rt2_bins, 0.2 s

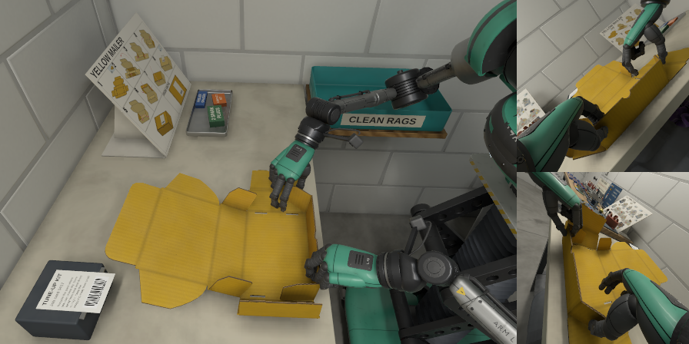R 485 -71 53, 8 13 -99, 60 78 15, 56, tips 16 10 124, 24 81 125, 6 82 125, -10 40 66, -22 40 59. L 424 131 52, 33 -10 -94, -90 27 -35, 0, tips 16 -50 120, 22 -63 124, 5 -58 124, -10 -43 56, -22 -42 51. Base. Camera 545 483 670, 2 -72 -69, -100 -4 2

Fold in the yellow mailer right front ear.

0 132 149 127 127 130 156 111 128 128 128 128 128 128 128 128 128 128 128 128 128 128 128 128 128 128 128 128 128 255 128 128 128 128 128 128 128 128 128 128 128 128 128 128 128 128 128 128
